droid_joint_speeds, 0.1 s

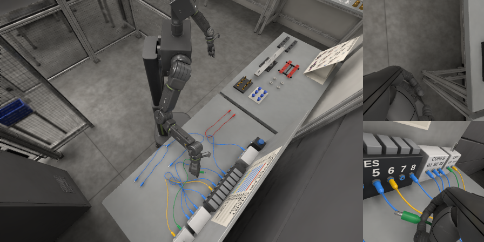R joints -25 19 55 100 8 -70 68, 193 -651 93, 28 -2 -96, -27 -96 -6, 0, tips 14 32 91, 16 43 92, 5 38 53, -8 36 47, -18 35 43. L joints 56 86 -100 100 129 -32 62, 374 344 136, 9 -93 -36, -29 -37 88, 9, tips 14 -24 90, 15 -55 91, 6 -36 62, -8 -34 55, -18 -33 50. Torso joints 932. Base. Camera 60 -844 1160, 2 46 -89, 100 0 2

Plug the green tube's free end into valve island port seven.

[0.64, 0.22, 0.04, -0.82, -0.67, -0.11, 0.79, 1.00, 0.000, 0.000, 0.000, 0.000, 0.000, 0.000, 0.000, 0.000, 0.000, 0.000, 0.000, 0.000, 0.000, 0.000, 0.000, 0.00, 0.00, 0.00, 0.00, 0.00, 0.00, 0.00, 0.88, 0.000, 0.000, 0.000, 0.000, 0.000, 0.000, 0.000, 0.000, 0.000, 0.000, 0.000, 0.000, 0.000, 0.000, 0.000, 0.001, 0.000, 0.000, 0.00]
